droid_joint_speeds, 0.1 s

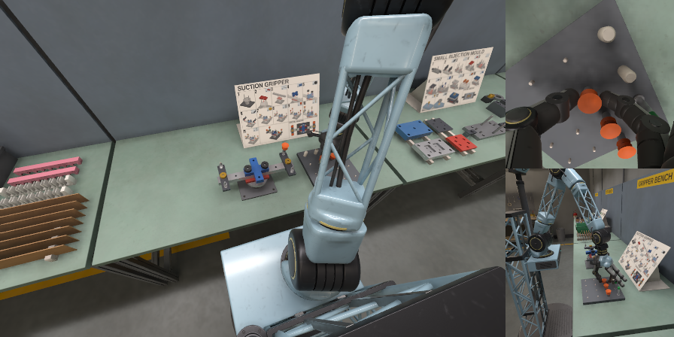R joints 18 23 -21 129 17 28 -15, 466 -299 48, 4 -3 -100, 80 -60 5, 25, tips 0 -26 175, 30 122 159, 0 23 178, -30 124 157. Torso joints 463. Base. Head -17 54. Camera 10 182 755, 56 -17 -81, -29 -96 0

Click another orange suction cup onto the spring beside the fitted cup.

[0.00, 0.00, 0.00, 0.00, 0.00, 0.00, 0.00, 0.88, 0.000, 0.012, 0.000, 0.000, 0.000, 0.000, 0.000, -0.012, 0.000, 0.000, 0.000, 0.000, 0.000, 0.000, 0.000, 0.00, 0.00, 0.00]
